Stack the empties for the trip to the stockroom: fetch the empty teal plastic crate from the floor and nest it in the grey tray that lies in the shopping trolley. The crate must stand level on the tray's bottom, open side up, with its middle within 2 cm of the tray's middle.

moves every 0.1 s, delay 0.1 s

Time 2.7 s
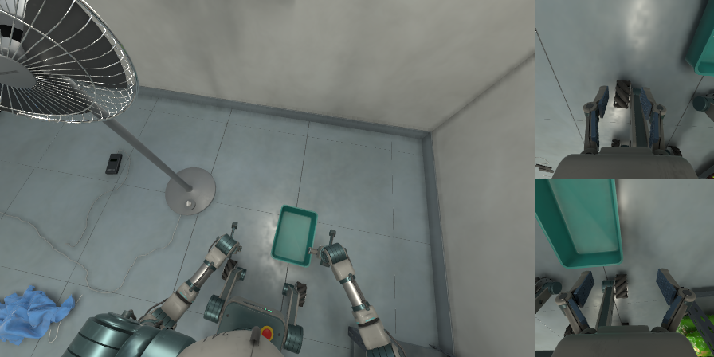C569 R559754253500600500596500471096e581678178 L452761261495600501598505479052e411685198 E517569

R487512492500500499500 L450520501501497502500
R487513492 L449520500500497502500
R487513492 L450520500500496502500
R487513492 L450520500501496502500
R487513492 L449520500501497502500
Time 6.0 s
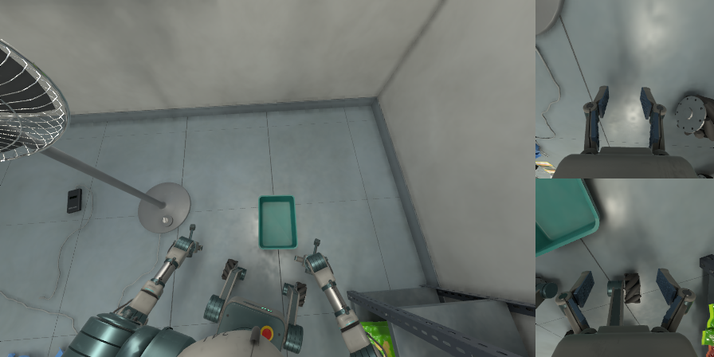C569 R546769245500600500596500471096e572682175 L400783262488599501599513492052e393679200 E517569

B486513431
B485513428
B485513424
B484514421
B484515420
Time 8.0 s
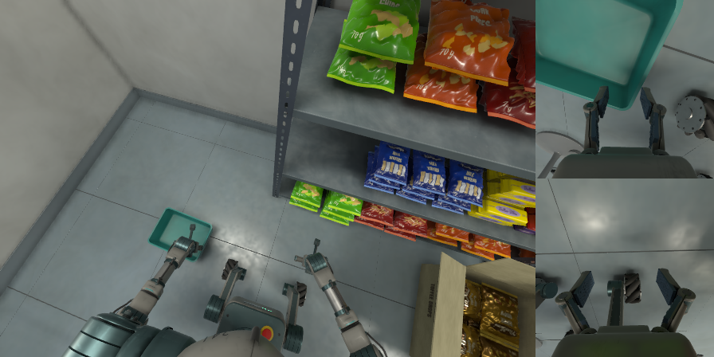C569 R546769245500600500596500471096e572682178 L401783262488599501599512492052e393679199 E517569

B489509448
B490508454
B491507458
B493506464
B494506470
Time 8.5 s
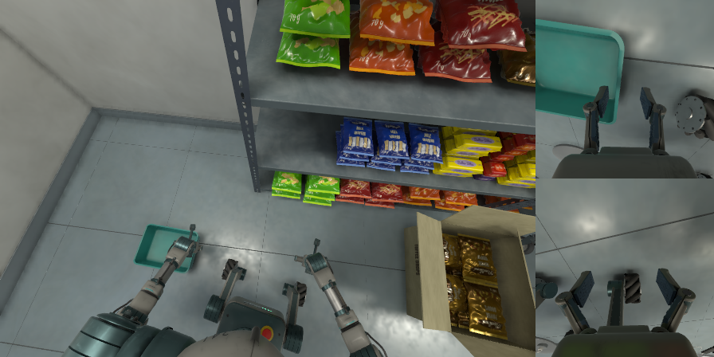C569 R546769245500600500596500471096e572682177 L401783262488599501599512492052e393679200 E517569

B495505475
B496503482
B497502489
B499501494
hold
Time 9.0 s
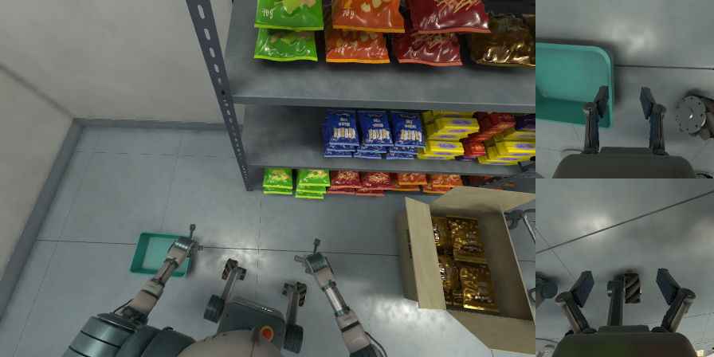C569 R546769245500600500596500471096e572683175 L401783262488599501599512492052e393679200 E517569

hold
hold
L491503492
L482508485500500500493
L476512480
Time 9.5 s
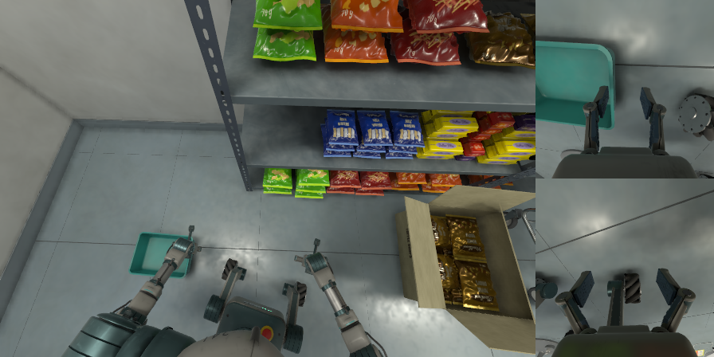C569 R546769245500600500596500471096e572682175 L398785259488599501599512492052e393679200 E517569

L475516480501500500490
L482521485
L492523494500500501495
L498520499
L500515500
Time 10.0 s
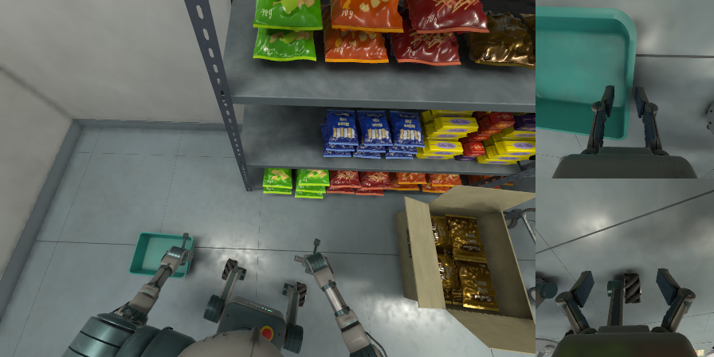C569 R546769245500600500596500471096e572683175 L389796252487599501599513492035e393679201 E517569

L500507500
hold
hold
L500498499500500500466
hold
hold
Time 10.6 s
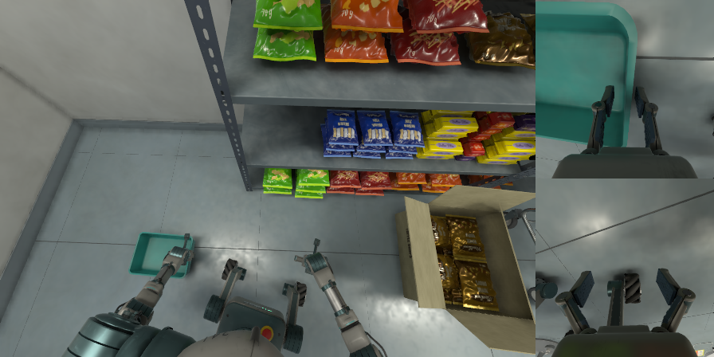C569 R546769245500600500596500471096e572682175 L389799252487599501599513492032e396681205 E517569

hold
hold
hold
L501497500
L505490501
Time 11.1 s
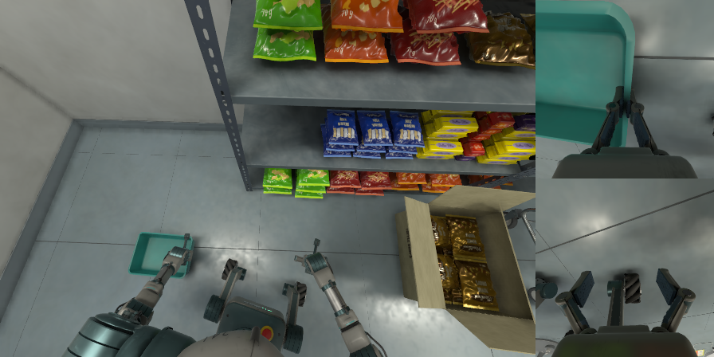C569 R546769245500600500596500471096e572682175 L389799252487599501599513492003e396681205 E517569

L509481502
L515468503
L522456504
L526452505
L527453505
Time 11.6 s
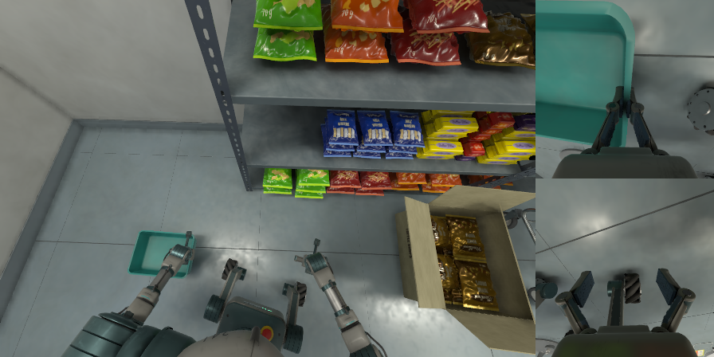C569 R547769245500600500596500471096e572682175 L398784254487599501599513493003e392677196 E517569

L527455505
L527455505
L527454505
L528453506
L528454506
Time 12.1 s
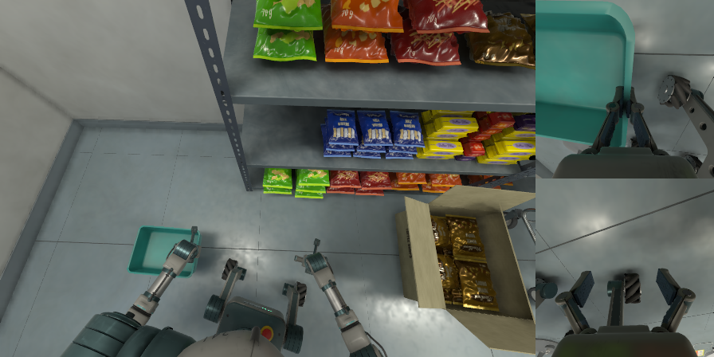C569 R546769245500600500596500471096e572682175 L412759257487599501599513493003e390674188 E517569

L528454506
L528454505
L529454505
L528454506
L528453506
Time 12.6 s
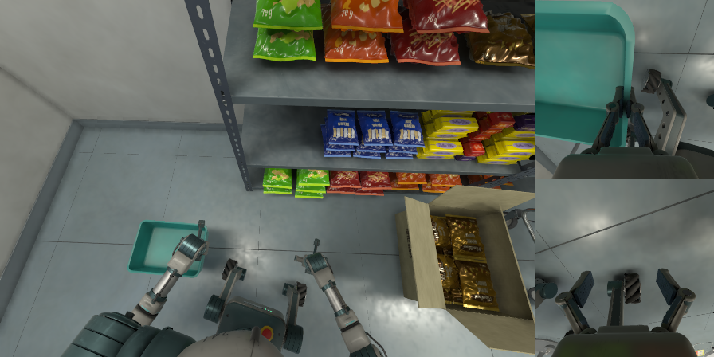C569 R546769245500600500596500471096e572683175 L428734259487599501599513493003e393677190 E517569

L529453506
L528455507501501500500e512511531
L524464506501501499500e476496555
L516475503e454482570
L510479501499500501500e461477568
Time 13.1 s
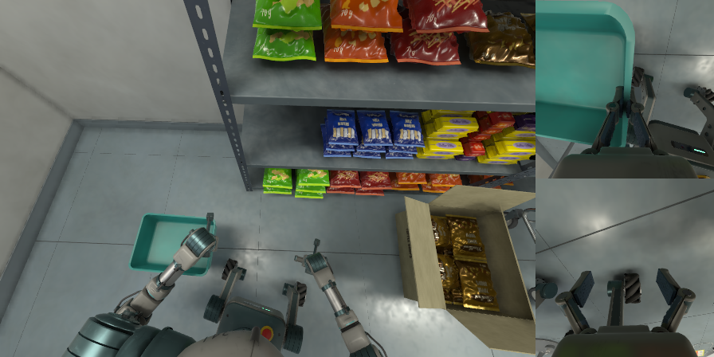C569 R546769245500600500596500471096e572682175 L443711263488599503599512493003e389677213 E517569

L509479501e476477562
L514473503499501501500e484473570
L520465504e494466582
L523458506e506461584
L525454506e517458580
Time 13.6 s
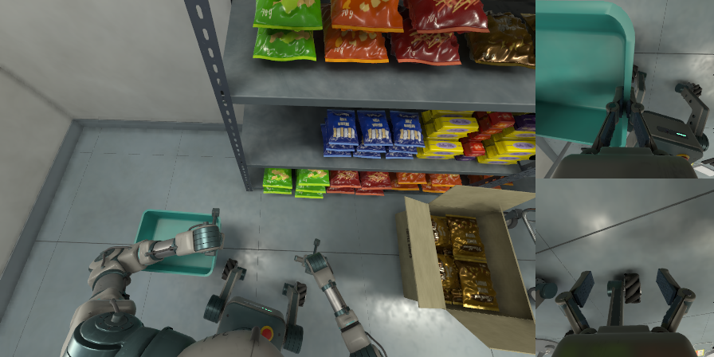C569 R546769244500600500596500471096e572682175 L451698264488599502599512493003e382666242 E517569

L526454506e525457570
L526453506e531457561
L525456505e532461549
L520465504500500501500e527470534
L514476503e519480521
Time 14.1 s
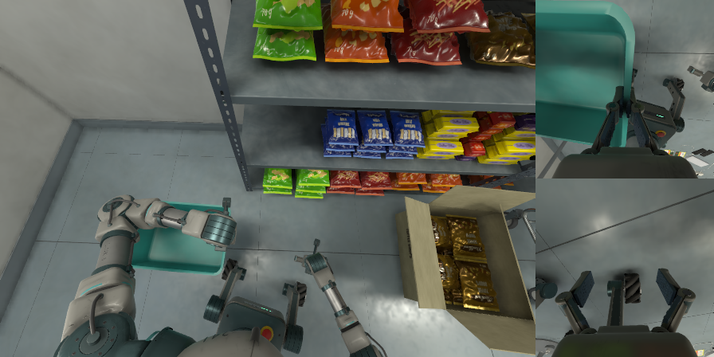C569 R546769244500600500596500471096e572682175 L464675266488599501599512492003e394644277 E517569

L507487501e510490510
hold
hold
hold
R500497500 L500496500500500502500
R501493501e497497501 L500493500e501495500
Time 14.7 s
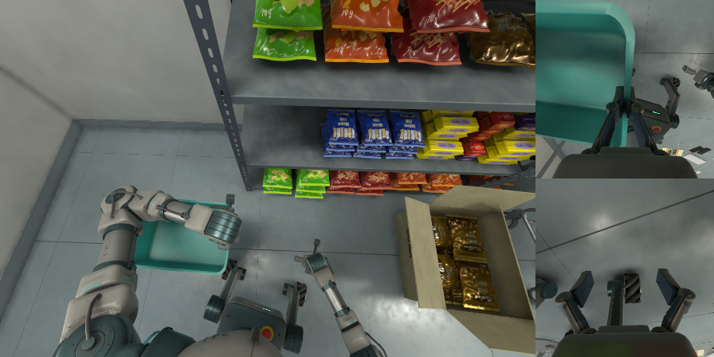C569 R546769244500600500596500471096e572682175 L467671267489599501599511492003e399639283 E517569

R501490502501500500500e494493500 L500489500501500501500e500490497
R500486502e494489501 L500485499e499487496
R500484500e494486501 L500483499e499484495
R500481500e494483501 L500480500e499481494
R500477501e494481501 L500477499e499478494
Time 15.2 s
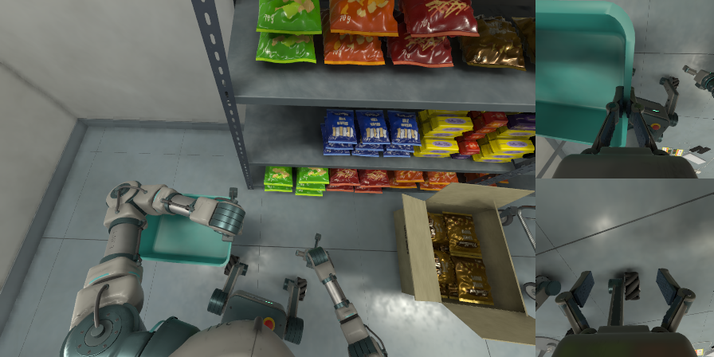C569 R548770252500600501596500471096e572685180 L469672273488599502599512492003e401640287 E517569

R500474500e495479500 L500474499501500501500e500476495
R500472500e496479499 L500471499e501475495
R500474500501500500500e496479500 L500473499e500476495
R500476500e496479500 L500475499e500476494
R500478500e495479502 L500477500e499477494
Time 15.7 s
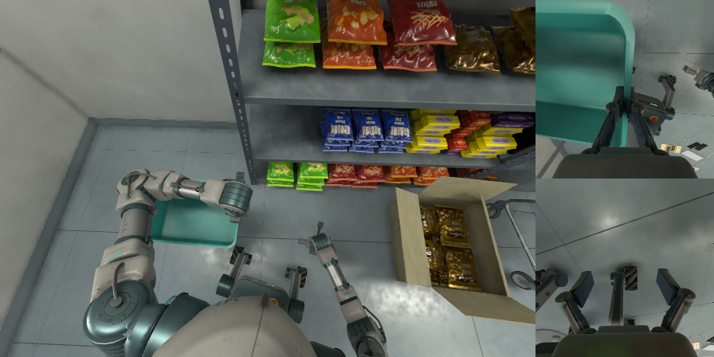C569 R553772267500600502596500471096e574687194 L474674288488599502599512493003e405641298 E517569

R500479499e495479502 L501478499e499477494
R500477499e496479502 L501476499e500476495
R500478499e496479502 L500477499e500477495
R500479499e495479502 L500478499e499477495
R500477499e496479502 L500477499e499476495
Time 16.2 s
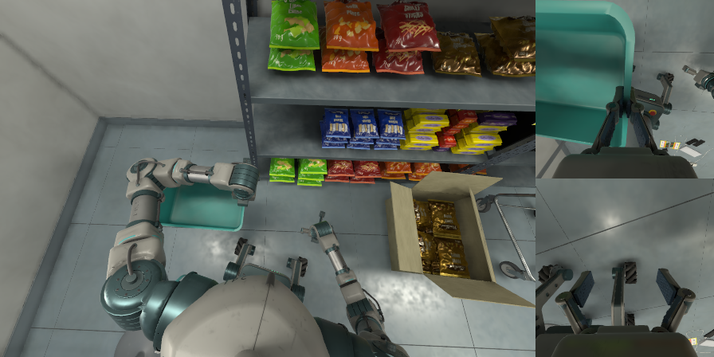C569 R557774279500600502596500471096e576691205 L477676300488599502599512493003e408643307 E517569

R500477500e496479502 L500477499e500477495
R500478499e496479502 L500476499e500477495
R500479499e496479502 L500478499e500478495
R500479499e496479503 L500479499e500478495
R500478499e496478502 L500477499e500477495
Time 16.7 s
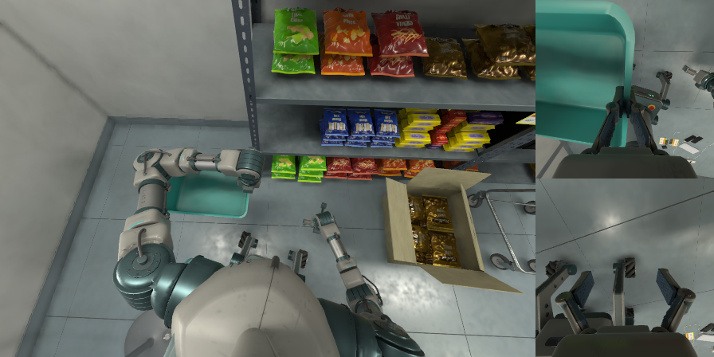C569 R560776290500600502596500471096e577692216 L481678311488599502599512493003e410643316 E517569

R500476499e496478502 L500476499e501477496
R500477499499500500500e496478502 L500476499e501477496
R499480498e496479503 L500479499e501479496
R499478499e496479502 L500478499e501479496
R500478499e496478501 L500477499e501478496
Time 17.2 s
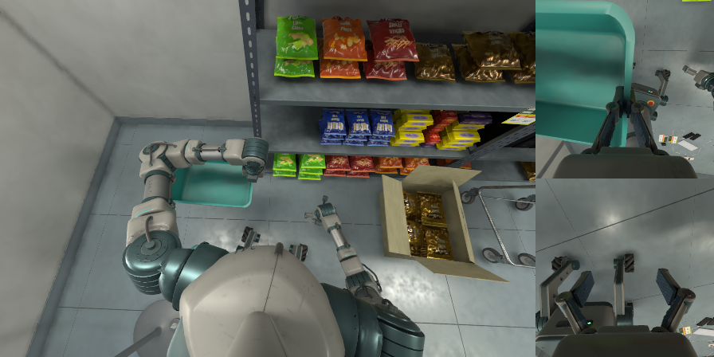C569 R563777299501600501596500471096e579692226 L484679321488599502599512493003e413644322 E517569

R500478499e497478501 L500477499e501478497
R500480498e497479502 L500479499e501479497
R500479499e497479501 L500478499e501479497
R500478499e497479501 L500477499499500502500e501479497
R500478499e496479502 L500477499e501479497
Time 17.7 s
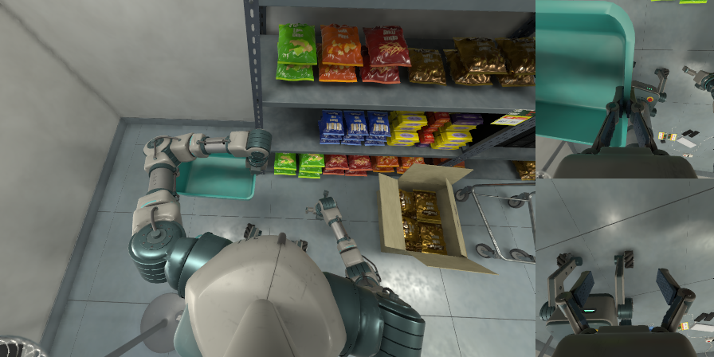C569 R565778306500600501596500471096e579692233 L486680328488599502599512493003e415644328 E517569

R500478498e496479501 L500477499e501480497
R499477498e497478501 L500476499e500479497
R499477499e497478502 L500477499e500478497
R500479499e496479503 L500479498e500480497
R501478499e497479502 L500477499e501480498
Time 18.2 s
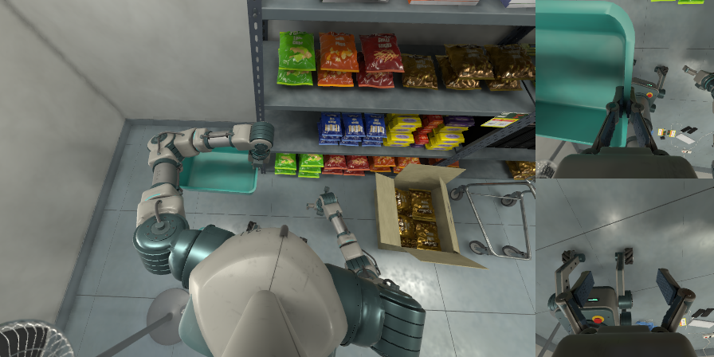C569 R567778312500600501596500471096e579691239 L488680334488599501599512492003e417643332 E517569

R500478499e497479502 L500477499e501480498
R500478498499500500500e496479502 L500478499e501481498
R500479498e496479502 L500479499e501482497
R500483499e495479503 L500481499e501483497
R500486499e495482503 L501484499e501486497
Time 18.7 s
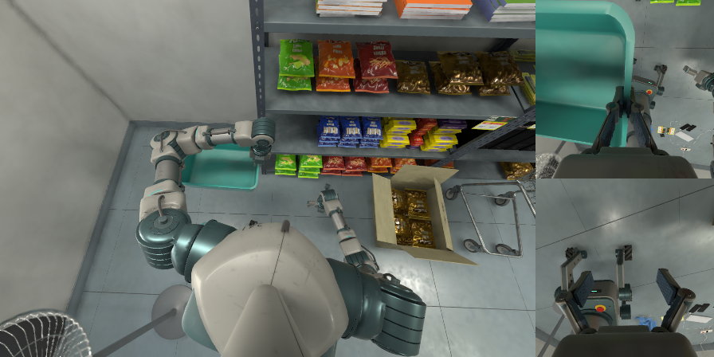C569 R568779315500600500596500471096e579692242 L489681338488599501599512492003e418645334 E517569

R499489499e496488502 L501488498e502491498
R500492499e498494501 L500492498e501496499
R500495499e498498500 L500495499e501500499
hold
hold
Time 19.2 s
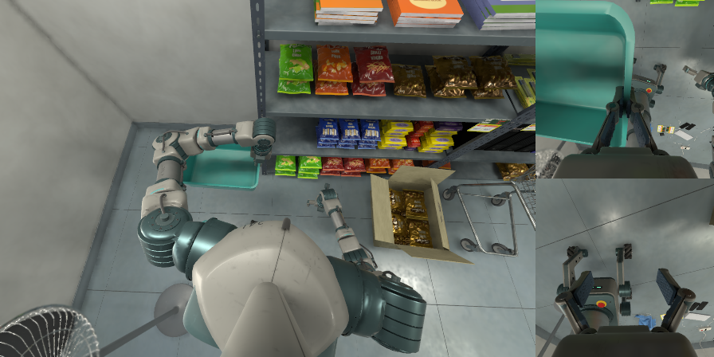C569 R569780316500600500596500471096e577693243 L489682339488599501599512492003e419647334 E517569

hold
E495500
E475500
E444500
E410500
E384500
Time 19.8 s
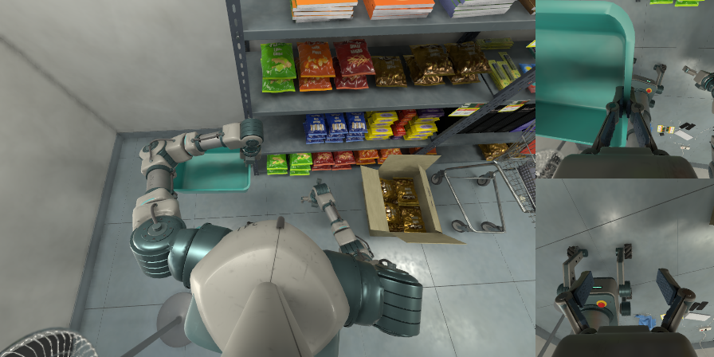C569 R557780325500600500599500484096e576693254 L475682336488599500599512506003e406647321 E509569

E371500
E373500
L501497499499500501500 E389500
E420500
hold
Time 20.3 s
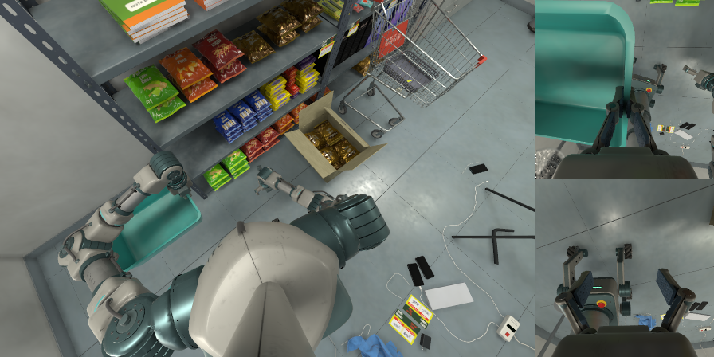C569 R491780342500600501588500548096e549693297 L419682302491599492575512565003e374647248 E472569

hold
hold
hold
hold
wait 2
B500498497
